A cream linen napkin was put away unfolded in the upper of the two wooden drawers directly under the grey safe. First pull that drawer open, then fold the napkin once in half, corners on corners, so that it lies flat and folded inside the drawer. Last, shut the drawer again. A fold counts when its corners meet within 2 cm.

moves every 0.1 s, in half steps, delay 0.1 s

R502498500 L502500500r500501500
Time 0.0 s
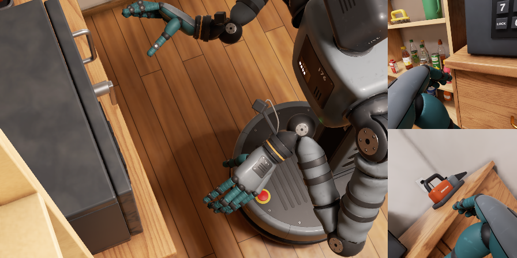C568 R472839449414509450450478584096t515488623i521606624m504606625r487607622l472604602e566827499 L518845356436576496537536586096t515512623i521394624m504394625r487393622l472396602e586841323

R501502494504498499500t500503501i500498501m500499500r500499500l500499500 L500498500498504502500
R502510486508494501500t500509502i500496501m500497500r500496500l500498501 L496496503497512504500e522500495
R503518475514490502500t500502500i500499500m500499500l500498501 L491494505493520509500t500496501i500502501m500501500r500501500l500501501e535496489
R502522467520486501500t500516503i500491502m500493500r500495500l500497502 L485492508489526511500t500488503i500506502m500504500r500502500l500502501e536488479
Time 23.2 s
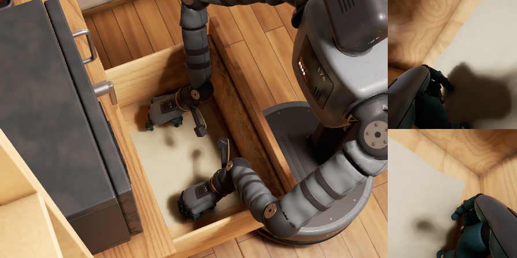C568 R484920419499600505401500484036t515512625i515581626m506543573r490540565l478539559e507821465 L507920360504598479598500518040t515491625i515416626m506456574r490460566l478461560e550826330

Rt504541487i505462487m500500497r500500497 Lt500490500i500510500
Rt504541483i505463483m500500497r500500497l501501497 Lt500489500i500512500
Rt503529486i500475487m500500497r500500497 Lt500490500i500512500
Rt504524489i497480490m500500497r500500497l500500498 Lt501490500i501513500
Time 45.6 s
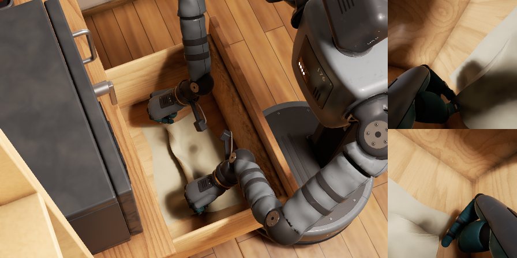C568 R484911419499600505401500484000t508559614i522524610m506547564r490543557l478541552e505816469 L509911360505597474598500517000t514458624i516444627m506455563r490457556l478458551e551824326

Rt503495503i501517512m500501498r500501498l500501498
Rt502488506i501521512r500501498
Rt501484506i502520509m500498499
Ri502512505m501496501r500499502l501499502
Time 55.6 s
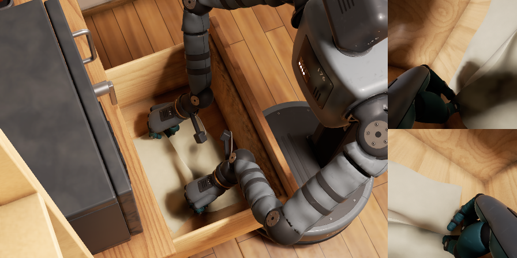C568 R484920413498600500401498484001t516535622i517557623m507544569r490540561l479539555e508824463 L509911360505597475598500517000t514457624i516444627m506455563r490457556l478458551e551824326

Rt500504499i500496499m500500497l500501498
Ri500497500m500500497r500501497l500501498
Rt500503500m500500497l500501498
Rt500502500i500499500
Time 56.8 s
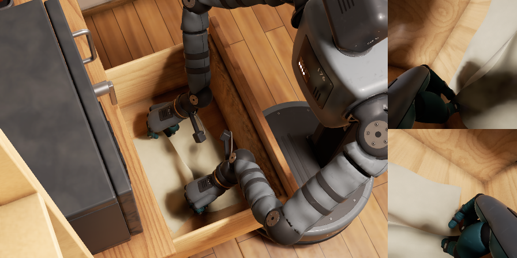C568 R483920413499600500401499484011t515529624i515565625m506544571r490541563l478540556e508823463 L509911360505597475598500517000t514457624i516444627m506455563r490457556l478458551e551824326

R498502498t500494500r500500502l501500502
R502504498i500504500m500500502r500500502
Rm500500502r500500502
R502502500l500499501
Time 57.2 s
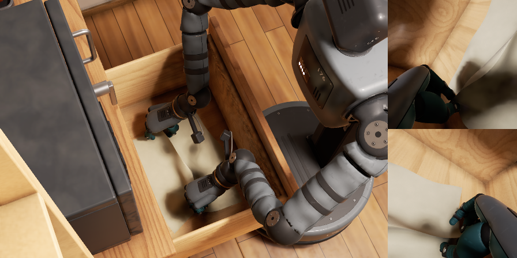C568 R482920412499600500401499484020t515523624i515572625m506544573r490541565l479540558e508824463 L509911360505597475598500517000t514457624i516444627m506455563r490457556l478458551e551824326

Rt500503500i499496500
Rt500504500i500496500
Rt501509499i501492499m500500497r500500498l501500498
Rt501512497i502489497r500500497
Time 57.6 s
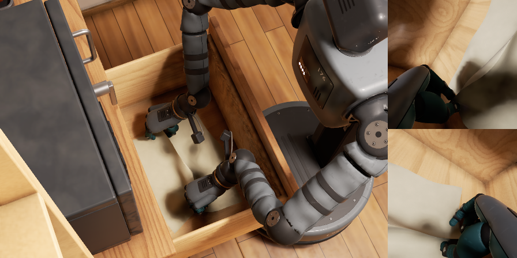C568 R482920412499600500401499484017t515525624i515569625m506544574r490541566l478539559e508824463 L509911360505597475598500517000t514457624i516444627m506455563r490457556l478458551e551824326

Rt501511498i501490498m500500497l501501497
Rt501508498i501493498m500500497r500500497
Rm500500497r500500497l501500498
Rt500504499i500496499m500500497l500500498
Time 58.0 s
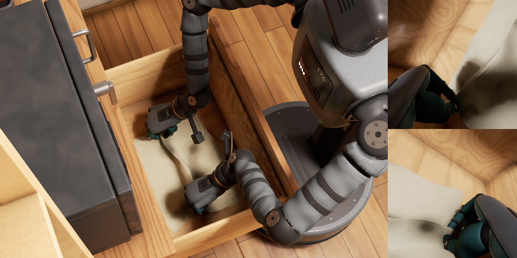C568 R483920412499600500401499484000t516536622i517559623m507544569r490541562l479540556e508824463 L509911360505597475598500517000t514457624i516444627m506455563r490457556l478458551e551824326

Rm500500497r500500497l500500498
Ri500498500m500500497l500500498
Rt500502500i500498500m500500497r500501497l500501498
Rt500503500i500498500l500501498
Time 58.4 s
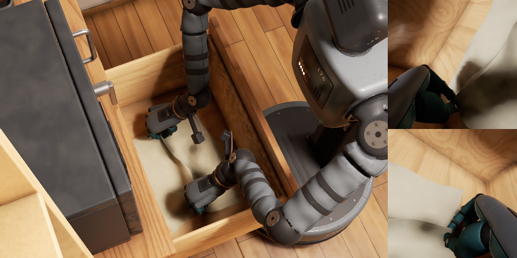C568 R483921412499600500401499484000t516539621i517556623m507544566r490540559l479540553e508824463 L509911360505597475598500517000t514457624i516444627m506455563r490457556l478458551e551824326

Rt500502500m500501498r500501498
Rt500500501i500501501r500501499l500501499
Rt500498501i500502501m500501500
Rt500501500i500499500m500500501r500501501l500500501
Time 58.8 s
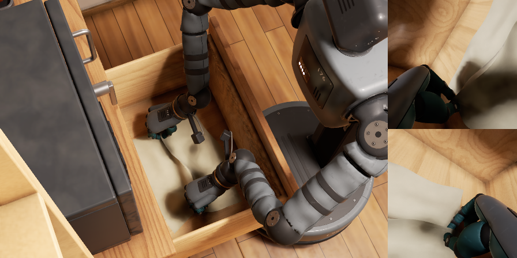C568 R483920412499600500401499484000t516539622i516556624m507545563r490542557l478541551e508824463 L509911360505597475598500517000t514457624i516444627m506455563r490457556l478458551e551824326

Rt500504499i500496499r499501500
Rm500500499l501500500
Rt500504499r500501499l500501499
Ri500496499
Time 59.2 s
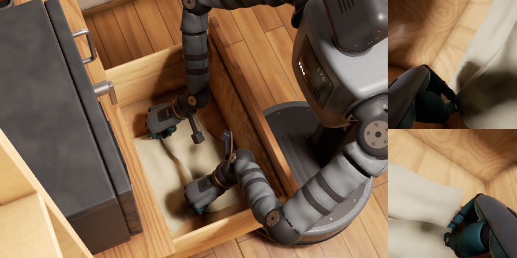C568 R482920412499600500401499484000t516539622i516555624m507545563r490543557l478541552e508824463 L509911360505597475598500517000t514457624i516444627m506455563r490457556l478458551e551824326

Rt500504499r500500499
hold
Rt500505499
Ri501496499
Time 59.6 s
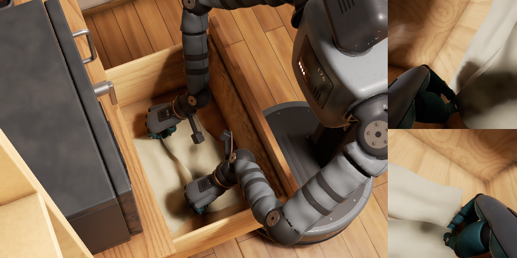C568 R483920412499600500401499484000t516539623i516555624m507545563r490543556l478542551e508824463 L509911360505597475598500517000t514457624i516444627m506455563r490457556l478458551e551824326

R502496502t500507498i501493498
R503488504t500508497i501492497
R503480506i501492497
R505476505t501508497
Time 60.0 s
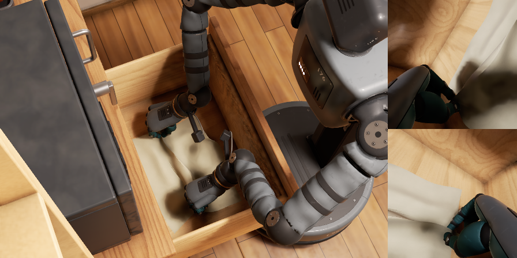C568 R483919413499600500401499484000t516540623i516555624m507545563r490543556l478542551e508823464 L509911360505597475598500517000t514457624i516444627m506455563r490457556l478458551e551824326

R505476509
R506476511
R508476513
R508478513e494482515
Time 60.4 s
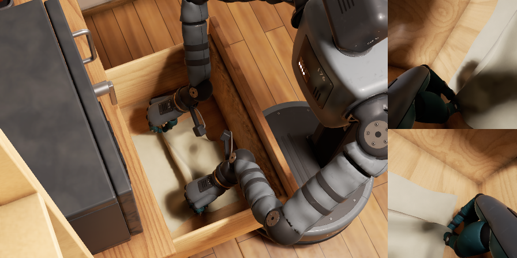C568 R484914415499600500401499484000t516540623i516555624m507545563r490543556l478542551e507820468 L509911360505597475598500517000t514457624i516444627m506455563r490457556l478458551e551824326

R508482513 Li510547469
hold
hold
hold
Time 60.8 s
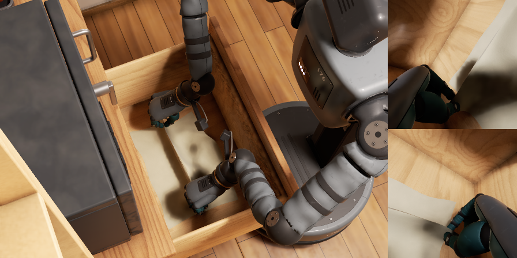C568 R485911417499600500401499484000t516540623i516555624m507545563r490543556l478542551e507817471 L509911360505597475598500517000t514457624i516444627m506455563r490457556l478458551e551824326

hold
R504476503503500492500t500509497i501491497 L504478497505500493500t507461477i510545472
R507450507504500483500i502491497 L506454497510498487500t505468483i507539479
R509434509503500479500 L508436497514498482500t504472486i506534483
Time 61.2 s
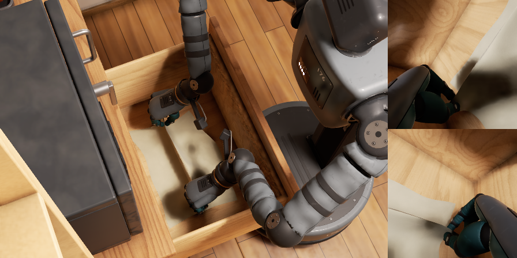C568 R485907418504600501401504484000t516540623i516555624m507545563r490543556l478542551e506816472 L509907360508597477598496518000t514457624i516444627m506455563r490457556l478458551e551822325

R515430510503500477500t501510497e489442526 L514430500516500480500t504476489i506531486e495444462
R520428512505500475500i501490496 L519428504511500476500t503478491i504528488
R524430513505500473500 L525430507507500473500t503479491i504526489
R532436514505500473500t500510496 L534436510505500473500t503480492i504524490
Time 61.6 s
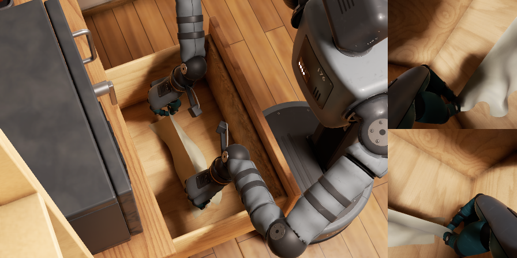C568 R489892420521598503404521484000t516540623i517555624m507545563r490543556l478542551e504804478 L513892362524596486596479517000t514459625i517445626m506455563r490457556l478458551e550811317

R539446517505500473500 L540446513505500473500t502481493i503522491
R545468520505500473500 L546468516505500473500
R543494519505500477500 L546494516503500475500t502482493i503521491
R515518508504502483500 L517520506502500482500i504521492e491506511
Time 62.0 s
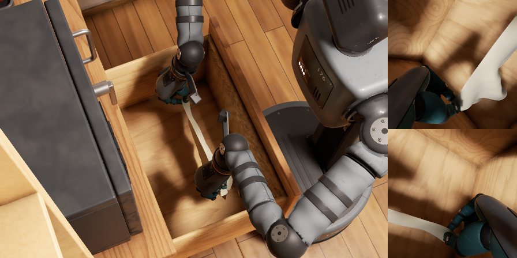C568 R499883424539592506410540485000t516540623i516555624m507545563r490543556l478542551e506796484 L522883365541590490590460516000t514459625i516445627m506455563r490457556l478458551e549805315

R481534494503502490500 L483536490503498490500t502483494e490506513
R457534483501500494500e476508459 L459536481501498494500e492508513
R447528479 L449528477i504521492
R441522478 L444524473t503484494
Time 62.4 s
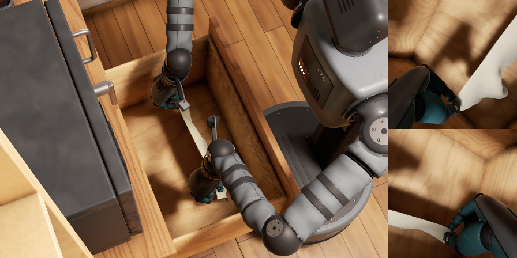C568 R494889422546588507413547486000t516540623i516554624m507545563r490543556l478542551e503798479 L518889364549587491587453516000t514459625i516445627m506455563r490457556l478458551e547806318

R441520478 L442522473
R441522478501500504500 L442524473499500504500
R443524479499500508500 L444526475499500508500
R447528479499500510500 L446530475497500510500
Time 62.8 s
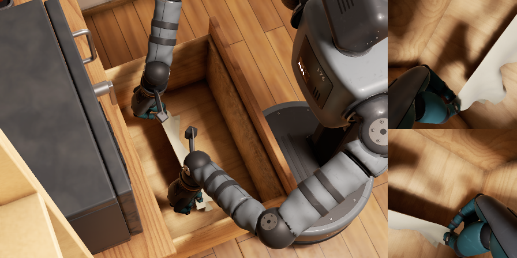C568 R481894416545589507412546486000t516540623i516554624m507545563r490543556l478542551e499800470 L505894358548587491587454516000t514459625i516445627m506455563r490457556l478458551e545809321

R449534480500500512500 L450534476498500512500
R453536482498500514500 L457538477498500514500
R460538485498500514500e497526460 L461540479496500515500e493520527
R464540487498500514500 L463542483496500515500
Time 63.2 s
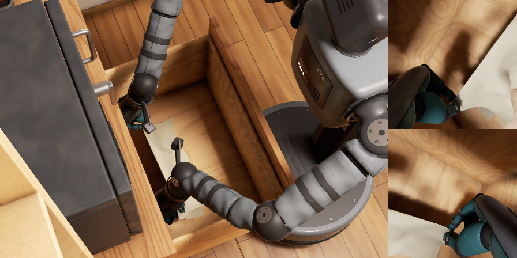C568 R470901412538592506409539485000t516540623i516554624m507545563r490543556l478542551e498806462 L494901354540591490591461516000t514459625i516445627m506455563r490457556l478458551e544813326

R464540487498502514500 L465542482498500514500
R468538488500502514500 L472538484498500512500
R474534489500500512500 L476534485497500510500
R479530493499500510500 L478532489497500510500
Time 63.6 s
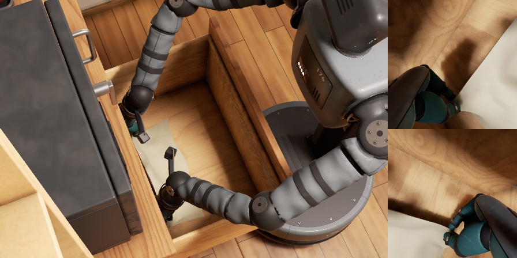C568 R463910409530595505406530485000t516540623i516554624m507545563r490543556l478542551e499812454 L486910351533594489594470517000t514459625i516445627m506455563r490457556l478458551e543818332

R479528495499500508500 L480530488497502508500
R481526492499500506500 L482528488497502506500
R485522494499500506500 L487526490499500506500
R492512497 L493514493
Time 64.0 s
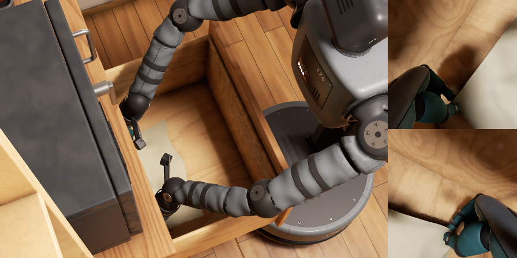C568 R458917407525597504405526484000t516540623i516554624m507545563r490543556l478542551e501818448 L481916349528595487595474517000t514459625i516445627m506455563r490457556l478458551e542823340

L499504496
hold
hold
Li503520492
